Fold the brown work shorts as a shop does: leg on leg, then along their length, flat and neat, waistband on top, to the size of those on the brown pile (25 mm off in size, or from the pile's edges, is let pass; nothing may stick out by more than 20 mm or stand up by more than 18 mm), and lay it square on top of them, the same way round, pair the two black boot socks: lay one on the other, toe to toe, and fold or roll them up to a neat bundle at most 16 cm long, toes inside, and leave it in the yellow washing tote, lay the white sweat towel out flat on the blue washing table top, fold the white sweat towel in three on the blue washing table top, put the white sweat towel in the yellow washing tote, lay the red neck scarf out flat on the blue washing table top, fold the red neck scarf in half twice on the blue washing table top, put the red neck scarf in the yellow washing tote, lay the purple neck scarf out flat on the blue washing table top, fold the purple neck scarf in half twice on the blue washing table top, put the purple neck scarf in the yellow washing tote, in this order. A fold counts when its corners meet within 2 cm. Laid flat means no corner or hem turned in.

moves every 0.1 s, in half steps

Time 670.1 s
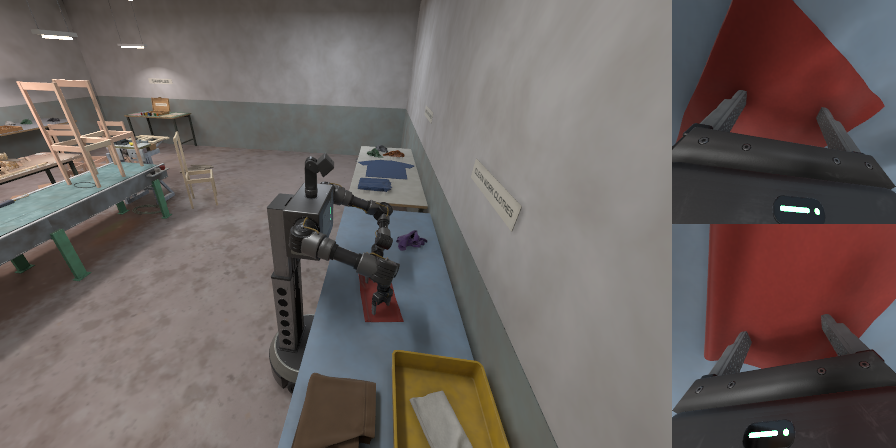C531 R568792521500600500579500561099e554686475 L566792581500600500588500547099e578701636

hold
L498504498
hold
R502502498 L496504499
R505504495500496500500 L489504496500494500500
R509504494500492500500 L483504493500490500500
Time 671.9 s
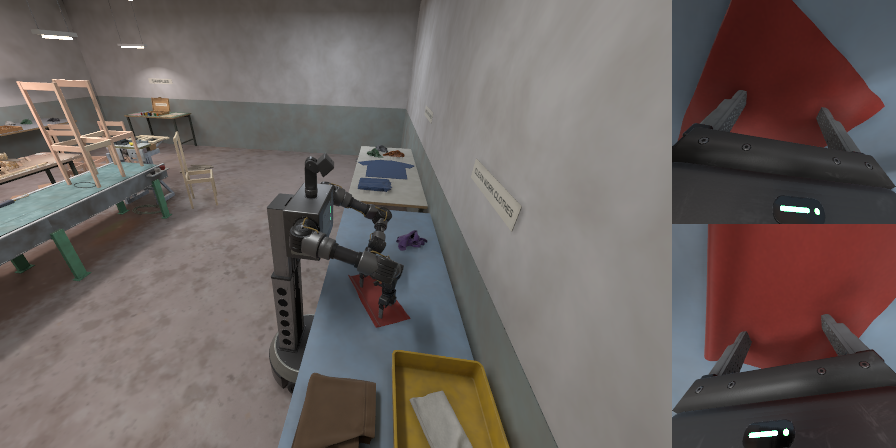C531 R574792518500600500559500581099e554683475 L555792575500600500572500570099e576706628

R508504497500488500500 L482504487500486500500
R508504497500488500500 L482504487500486500500
R508502497500488500500 L482504487502488500500
R510502498500488500500 L484504486502488500500
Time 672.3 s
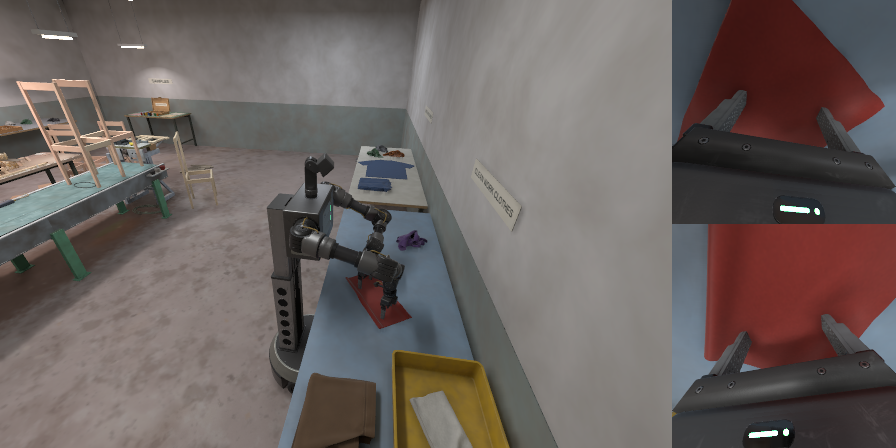C531 R576792518500600500551500586099e555683476 L551792572501600500565500576099e575707624

R510502498500486500500 L484504486500486500500
R508504499500486498500 L484504486500486500500
R508504499500488498500 L484502486500486500500
R508502499500488500500 L483504484500488500500
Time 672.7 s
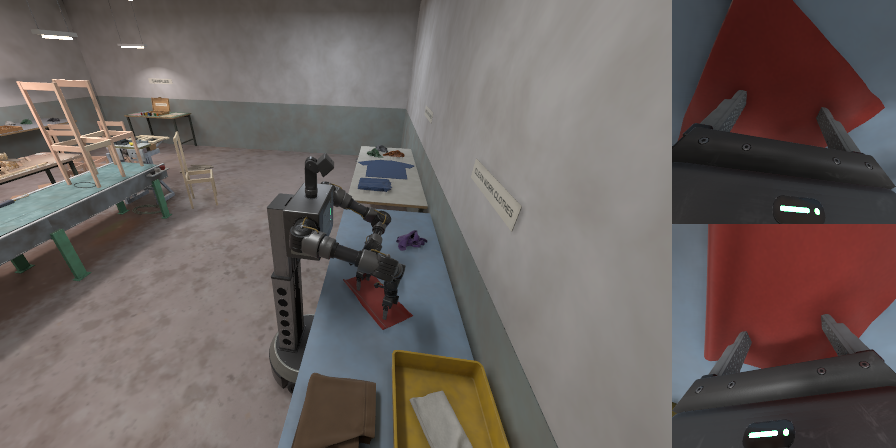C531 R577792517500600500543500590099e555682477 L548792570500600500558500582099e574709621

R510502498500488500500 L485504484500488500500
R508502501500488500500 L486504486500488500500
R504502501500492500500 L491504491500492500500
hold
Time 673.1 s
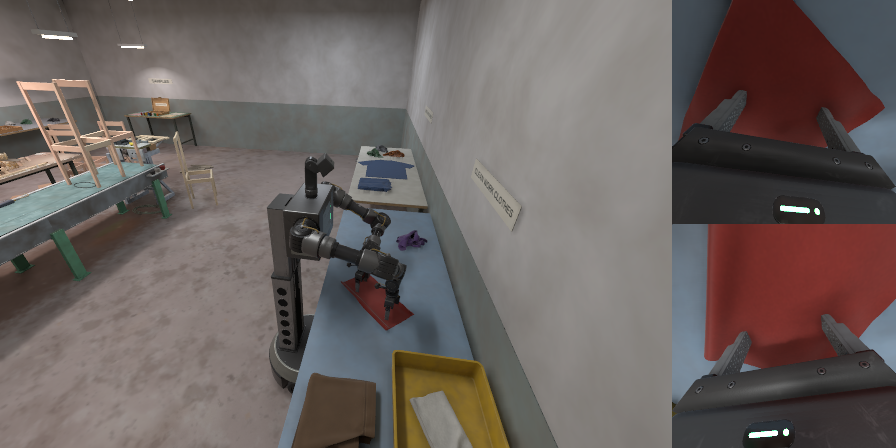C531 R579792517500600500536500593099e555682477 L545792567501600500552500586099e573710618

hold
hold
R500498500
R500492500500502500497e499502496
R504480499500504500500e499496492
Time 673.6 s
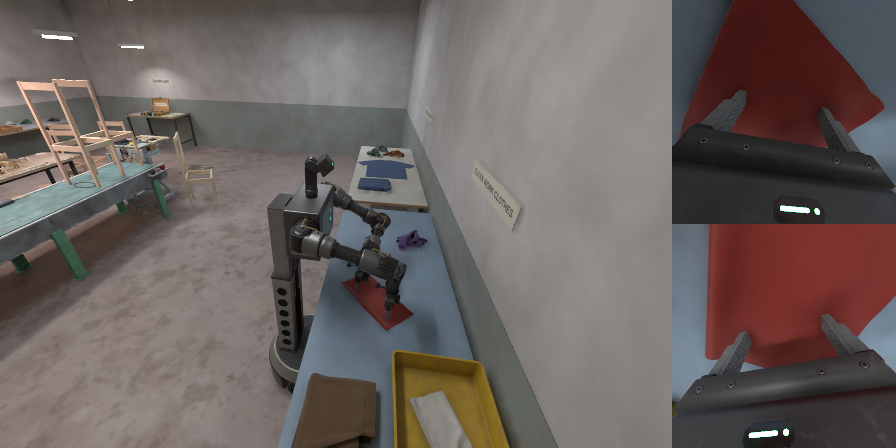C531 R579791517500600500537500593097e555682477 L545792567500600500552500586099e573710618

R508472501500508500483
R520470499500516500500
R532474499500524500481
R554478495500530500500
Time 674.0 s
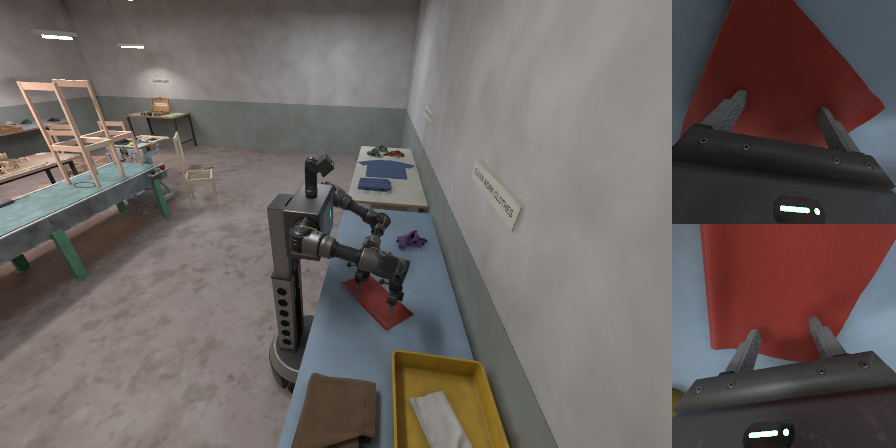C531 R584785517500600500549500587063e555679476 L545792567501600500552500586099e573710618

R568484493500534500479
R576490492500538500500
R574496492498540502485
R570502493498538502500
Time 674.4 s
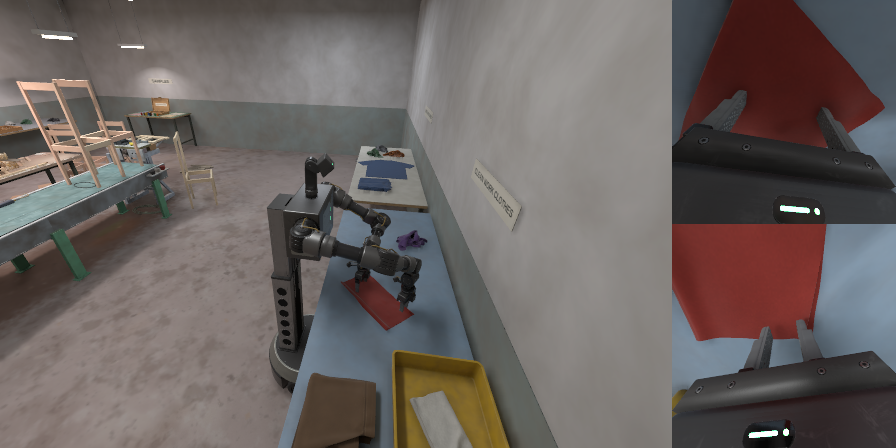C531 R599783515499600500571501571035e557680484 L545792567500600500552500586099e573710618

R564508494498536500492
R546512495498530500500
R526516498498524500500
R510526498498514500500
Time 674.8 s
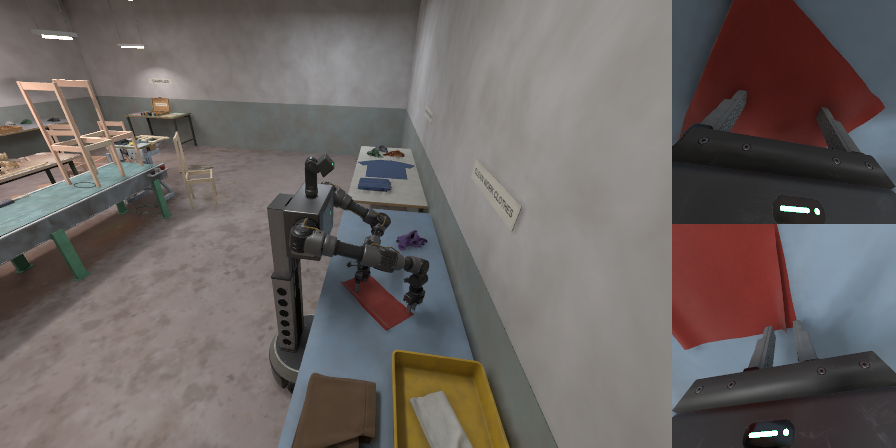C531 R607786514498600499583503555026e559686495 L545792567500600500552500586099e573710618

R504532499
R500528500
R502516500
R500508500
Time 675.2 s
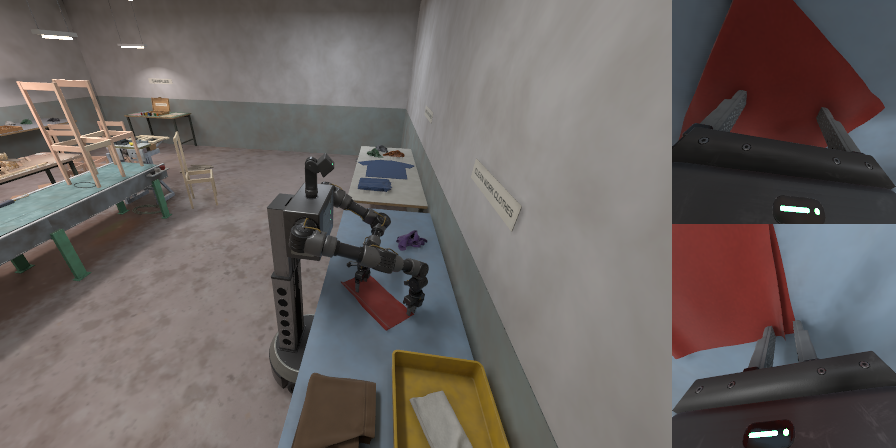C531 R608791514498600498584503555026e558690498 L545792567500600500552500586099e573710618

hold
hold
hold
R500502498
R500504498
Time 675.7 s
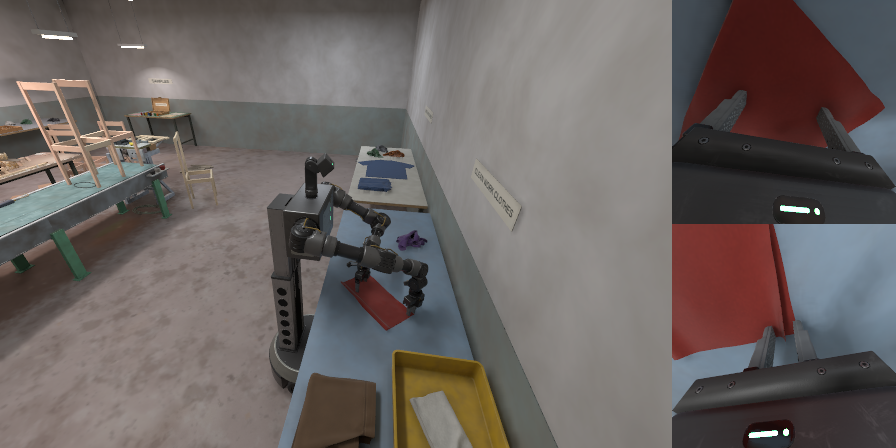C531 R608791514498600498584503555026e558691498 L545792567500600500552500586099e573710618

R500506498
R500504500
hold
R500502500
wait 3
R500504500
hold
R500506500
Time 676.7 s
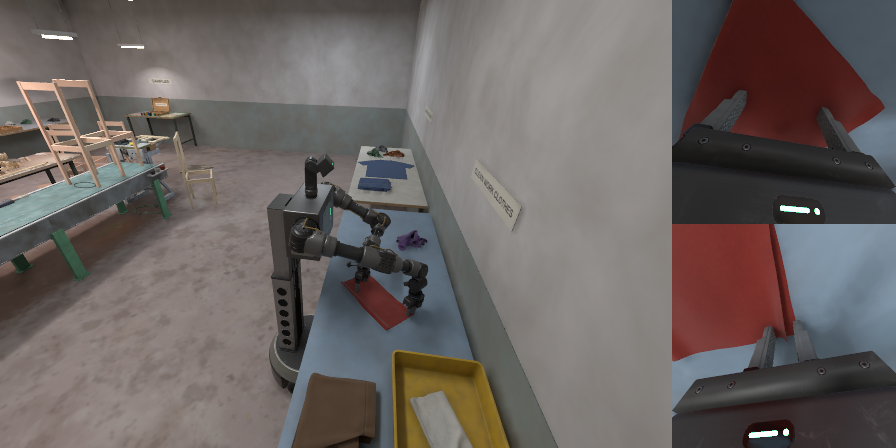C531 R608792514498600498584502555026e558691499 L545792567501600500552500586099e573710618

hold
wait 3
R500506500500500500497
hold
R502506502500500500497
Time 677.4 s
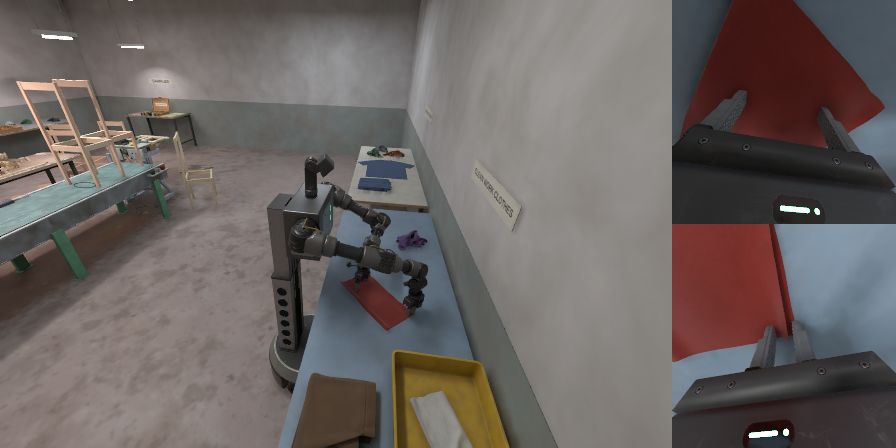C531 R608792514498600498584502555022e558691499 L545792567501600500552500586099e573710618

hold
R502506502500500500497
R502506502
R502506502500500500497
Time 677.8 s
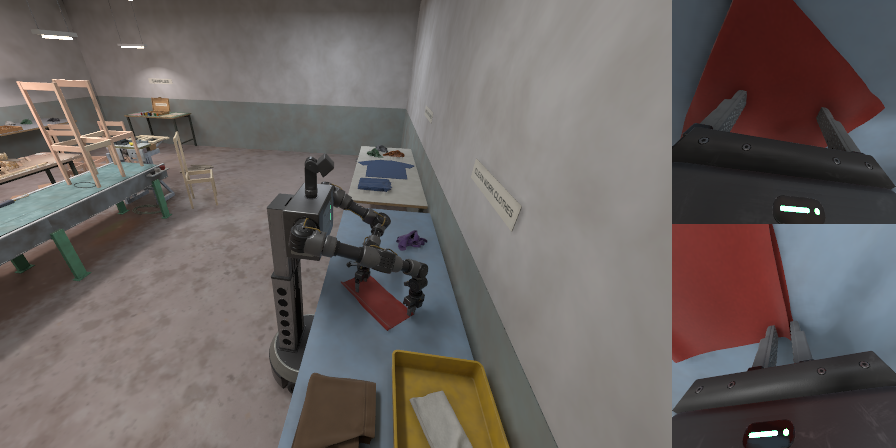C531 R608792514498600498584502555017e558692500 L545792567501600500552500586099e573710618

R502508502
R503506504500500500497
R503506504
hold
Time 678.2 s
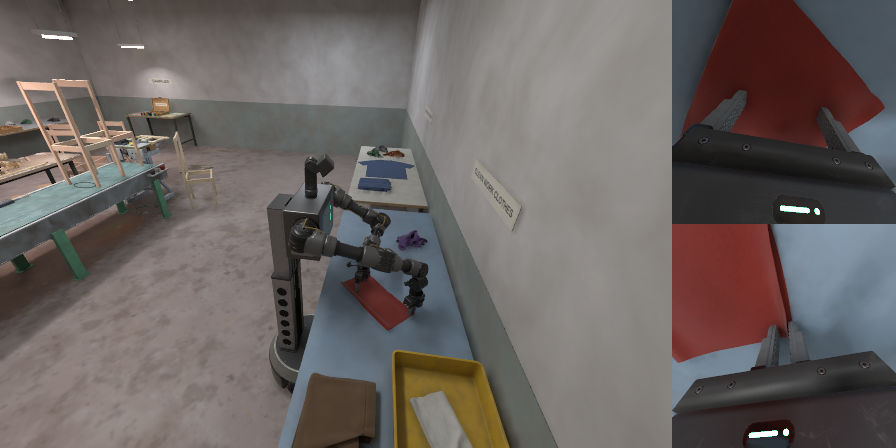C531 R609792515498600498584503554014e558692501 L545792567501600500552500586099e573710618

R502508502
hold
hold
hold
R500502500 L500498500
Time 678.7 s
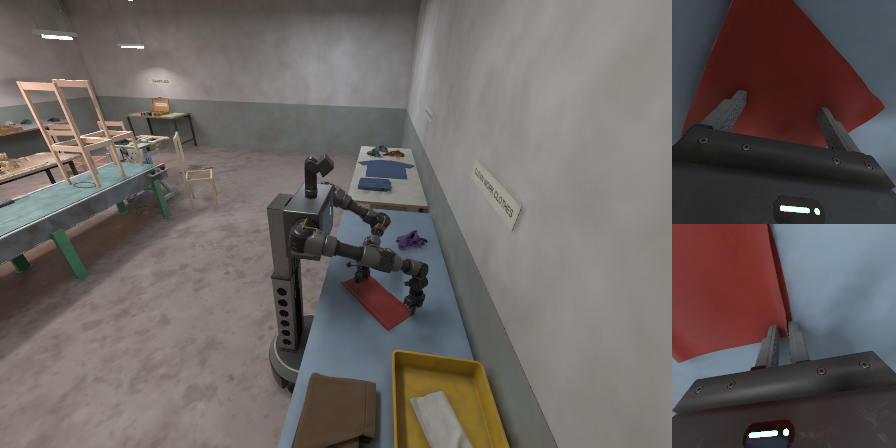C531 R609792515498600498584503554015e558692502 L545792567501600500552500586099e573710618

R500496500 L500492500500502502500
R502482500 L500482500500508502497
R500468502500502500503 L500472500500512500496e511470492
R498464502500508500500 L502468500502518500500e516454485
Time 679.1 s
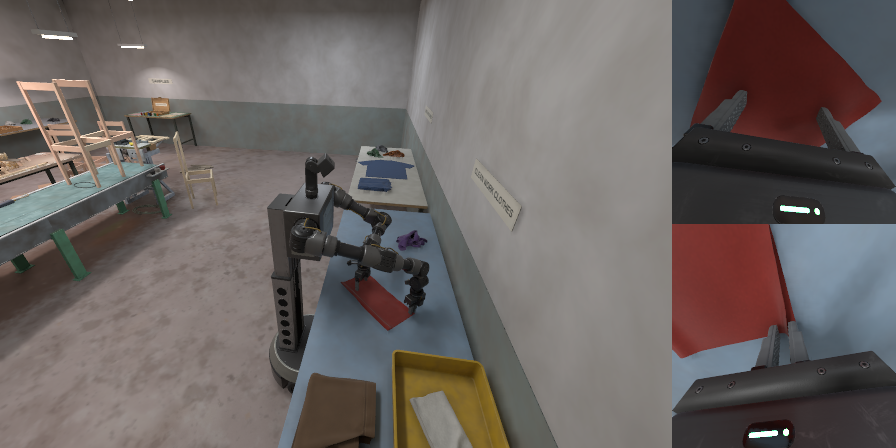C531 R609789515498600498584503554014e559689499 L545789567500600500556500583095e574707617

R496472503500514500505 L506472501502522500496e518448485
R496478503500520500500 L518476501500530500500e521442495
R493482507500524500500 L531478503500534500495e522436500
R487482510500528500500 L548478507500536500500e521430507
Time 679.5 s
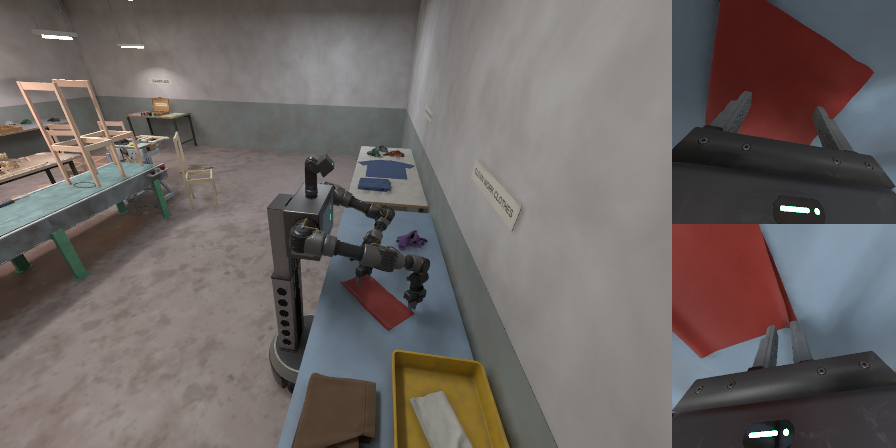C531 R608784516498600498591502542019e559686496 L549783567500600500571500570086e578695615

R486482512502530500505 L558480507500538500495e519438515
R482484515500530500500 L566482508500538500500e516450524
R480488517500530500503 L574486508500538500495
R480490517500528500500 L578488508500538500500
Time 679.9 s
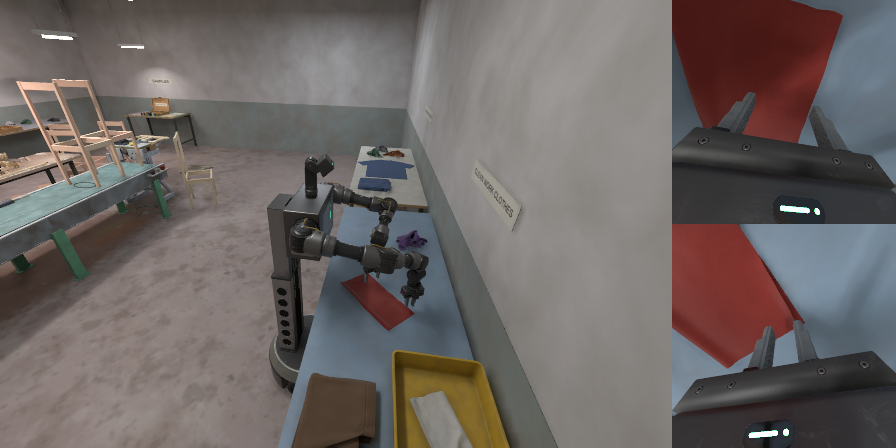C531 R604780519498600499598502522027e559684492 L562780569500600500588500548076e582684619

R480492517500528500500 L580490507500538502496
R480492517500530500500 L578492506500538500500
R480494517500530500505 L576492504500540500495
R482494515500530500500 L567492501500538500500
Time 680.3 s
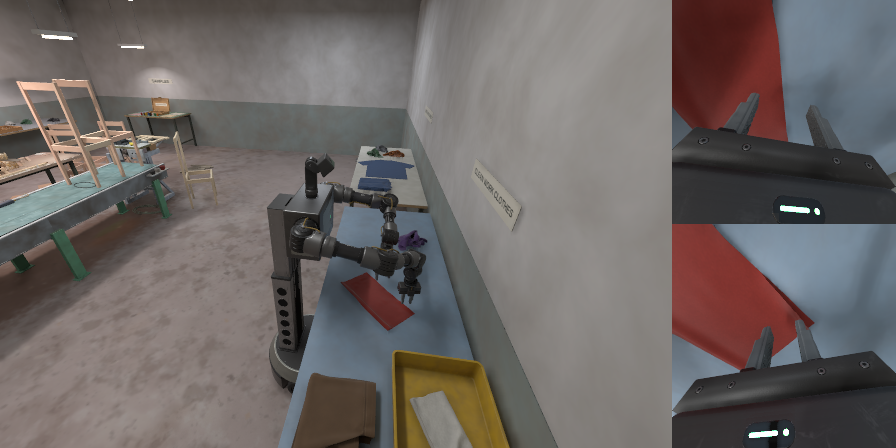C531 R601778522499600499600501501032e558685489 L578778570500600500597500522067e583680623

R482494515500530500500 L565494500500538500496
R484494515502528500500 L561496500500540498500e500476490
R484494513500528500505e499494494 L561494500500540498495
R484494513500530500500e502494498 L557494499500538500500
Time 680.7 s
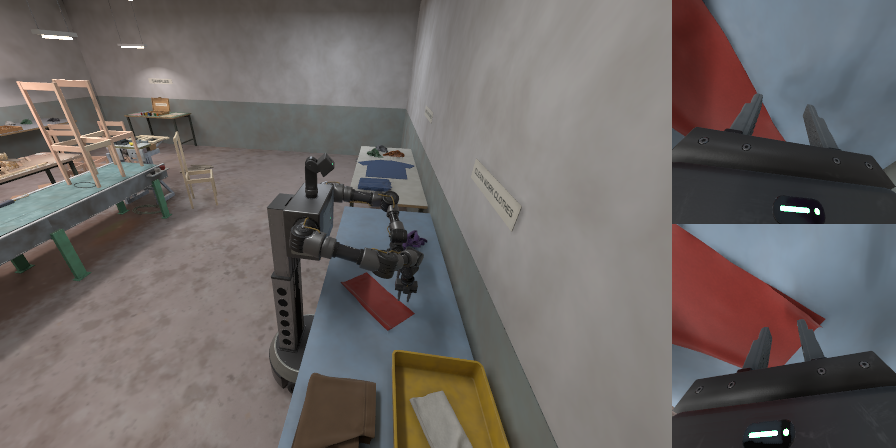C531 R597777525499600500598501480037e557685487 L591777570500600500600500494058e583675621

R484494515500530500500e499494496 L559496499500538500496
R484494515500530500500e499496496 L561496498500538500500
R484496515500528500504e500494498 L558498497500538500495
R484496515500528500500e500498500 L556498495500538498500
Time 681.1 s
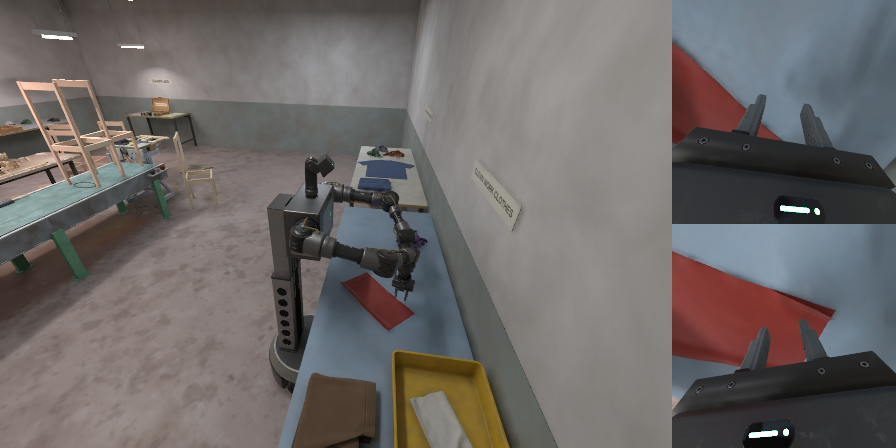C531 R594776528499600500591501459041e558684487 L603776569499600501595501468049e582673616

R486496512500528500500e500492498 L554496495500536498500
R488498512500524500500e500494500 L548496496500532498500
R489498510500520500503e500494500 L544498497500528500496
R491498507500516500500e500496500 L534500499500522500500e493514479
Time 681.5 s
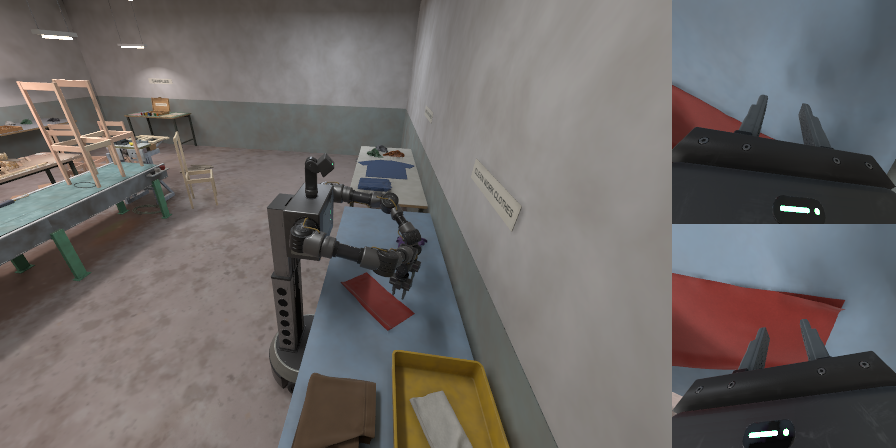C531 R592776531499600500583501444044e558683487 L614775568499600500584501446045e581673610

R493500505500514500500 L526500496500518500500e493520483
R495500505500510500500 L516500497500512500500e494514489
L510500498e495508493
R498500502500502500500 L504500501500502498500e502504500
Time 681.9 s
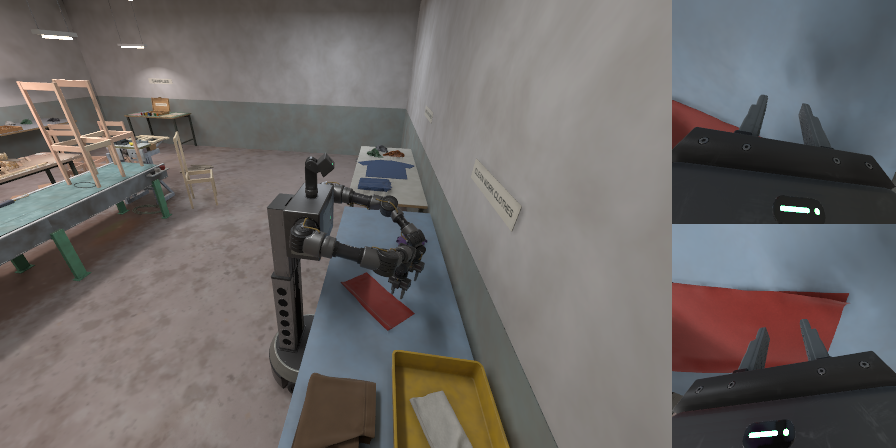C531 R591776531500600500578500438044e558683487 L618775568499600500579501438045e580676607

hold
hold
hold
B500500499
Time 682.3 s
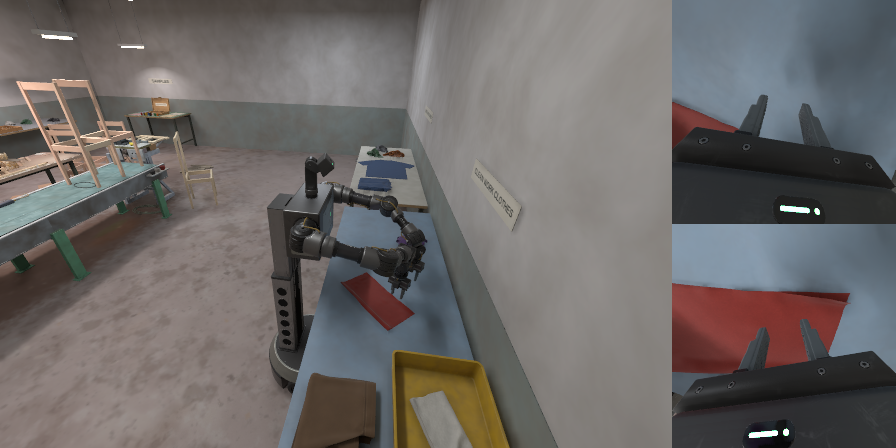C531 R590776532499600500578500437044e558683487 L618776568500600500579500438045e580676607

B500500490
B500500475
R497498496 L499500496 B500500457
L499500492 B500500444
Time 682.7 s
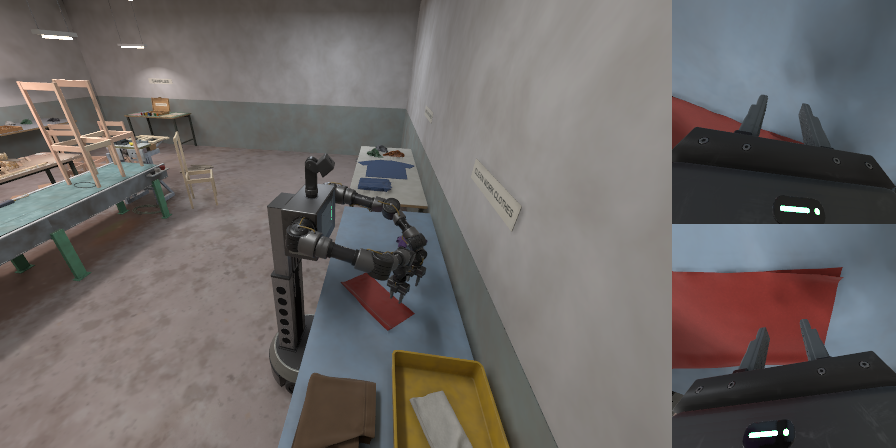C531 R586776520499600500572500431044e551683480 L617776554500600500573500431045e582676599

R499500492 L497498492502502500500 B500500437
L497498496 B500500436
B500500441
B500500451
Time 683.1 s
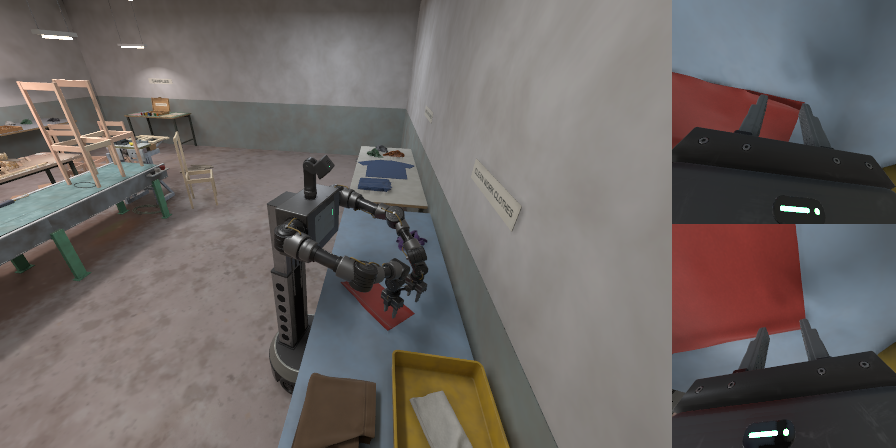C531 R574776497500600500558501419044e532683465 L610775525500600501558501419045e584676575

L501500504 B500500466
R501500504 B500500483
L503500504
R503500506 L503500506
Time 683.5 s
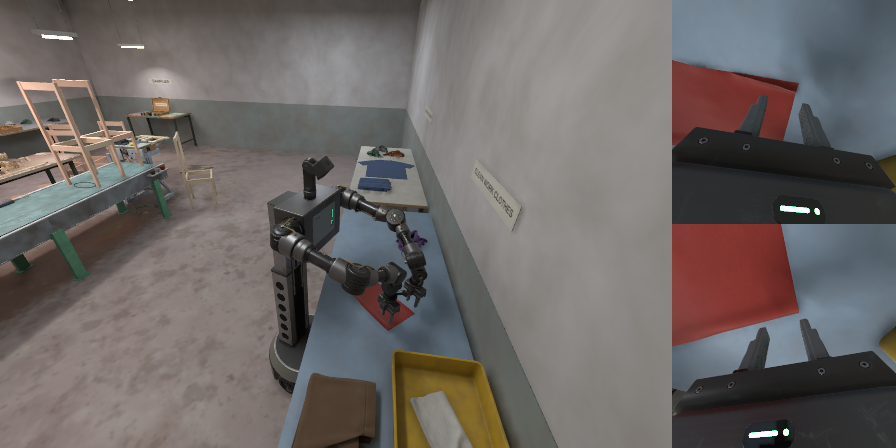C531 R570776492500600500554501416044e525683460 L608775518500600501554501416045e583676567

hold
hold
hold
R500504498 L500502498
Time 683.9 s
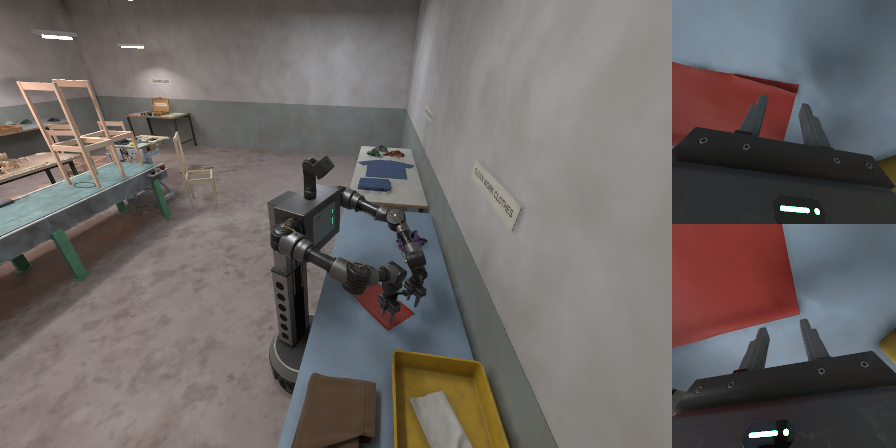C531 R570776493500600500554500416044e525683461 L608775519500600501555501416045e584676568

R501508496 L502506498
R503518493500498500500 L505514495500498500500
R504526489 L507520493
R502538488500496500500 L507530493500496500500
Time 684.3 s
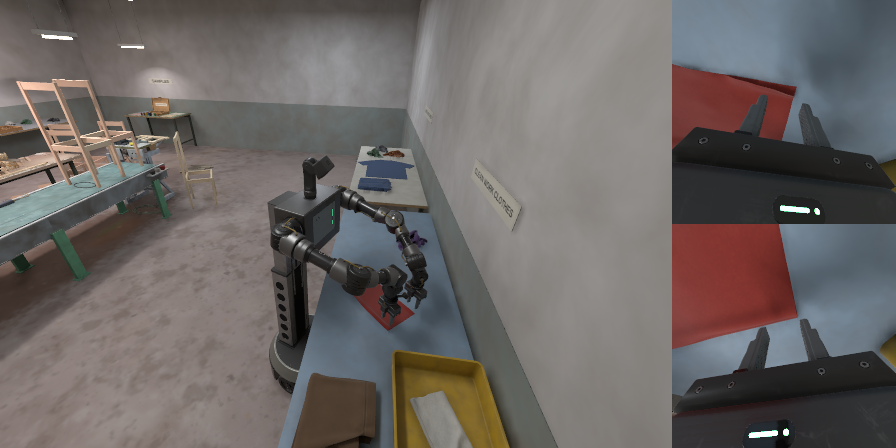C531 R571780491499600500555501417044e525686461 L609779518500600501555501417045e582679566

R502546488500496498500 L505536493e477544483
R501552494 L505540495e475548484
R500550500 L502540498498498500500e480542487
R502534502 L500538500
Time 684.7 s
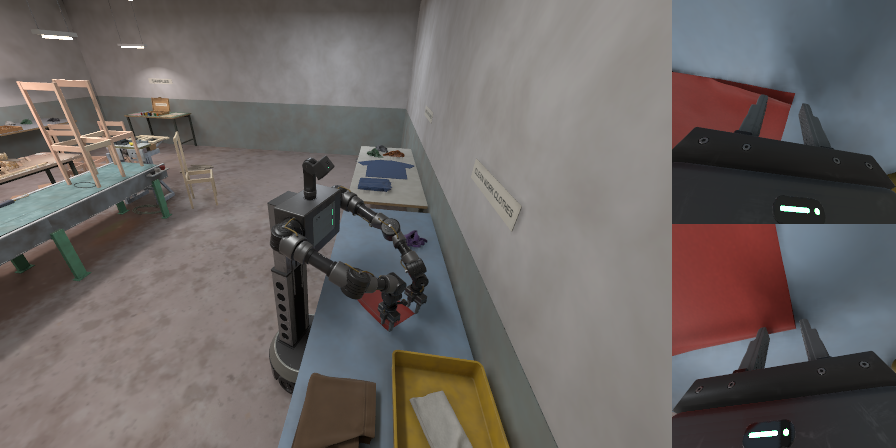C531 R571790490500600500557500418044e525692463 L610787517499600500557500418045e577688562

R500518500 L500532502500500498500
R500506500 L500524500
L500514500
hold
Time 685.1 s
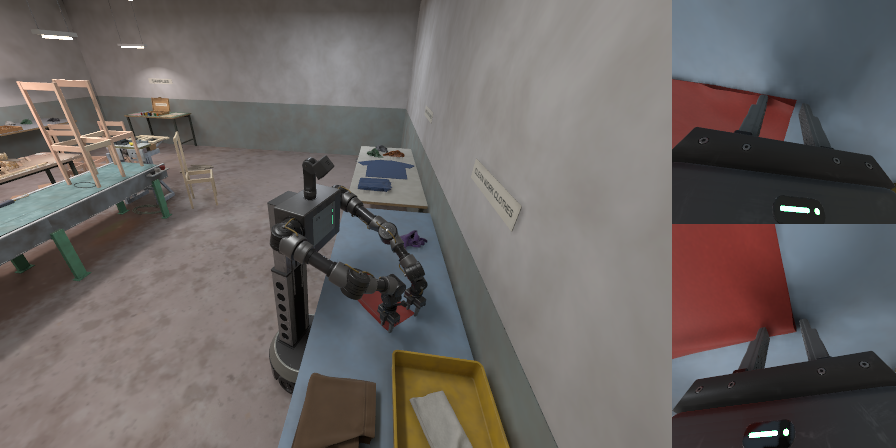C531 R571792490500600500557500418044e525693464 L610791517500600500557500418045e574693561

L500502500
hold
hold
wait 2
R500504500 L500504500
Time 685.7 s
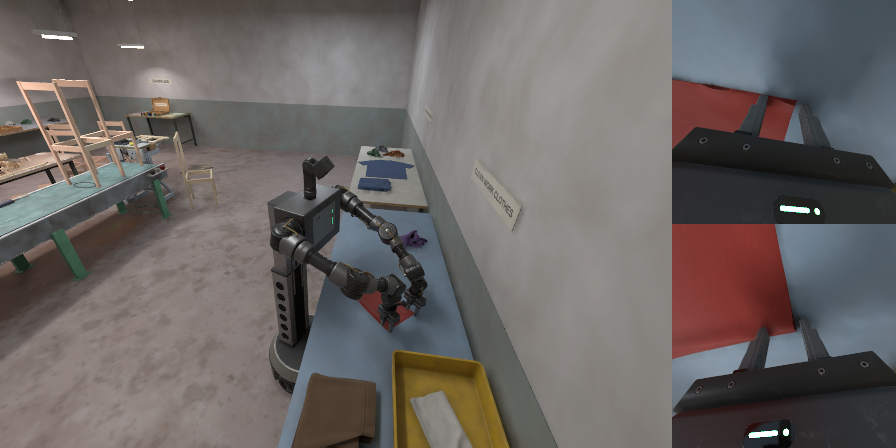C531 R571792490500600500557500418044e525693464 L610792517500600500557500418045e574693561

R500506500 L500506500
R500506500 L498508500
R500508500 L500508500
hold
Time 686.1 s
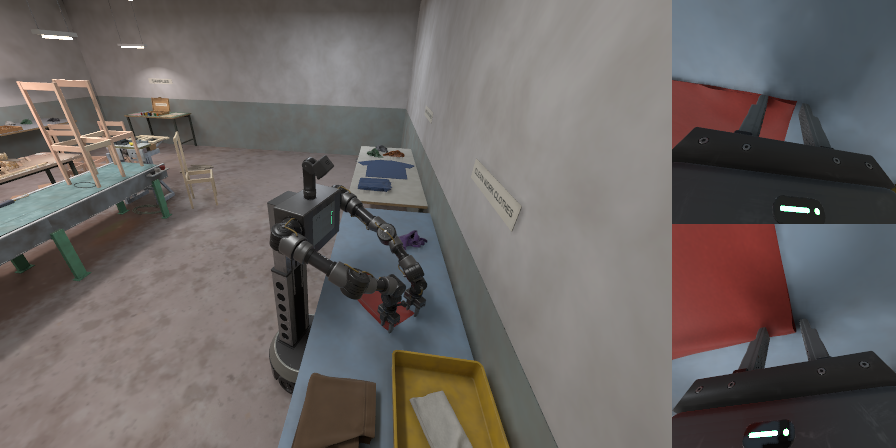C531 R571792490500600500557500418044e525694464 L610792517500600500557500418045e573694560

hold
hold
R500506500500498500495 L500508498500500500494
R502506498 L501508496
R503506493498500500492 L503508495500500500488
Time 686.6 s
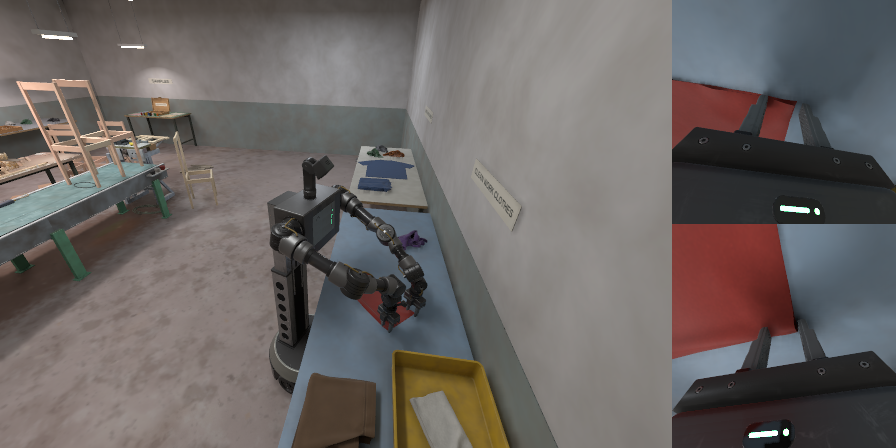C531 R571792490500600501557501418039e525694464 L610792517500600501557500418044e572695559

R505506491 L505508493
R505506491498500500495 L507508493498500500494
R505506491 L507508493
R505508491500500500494 L507508493500500500494
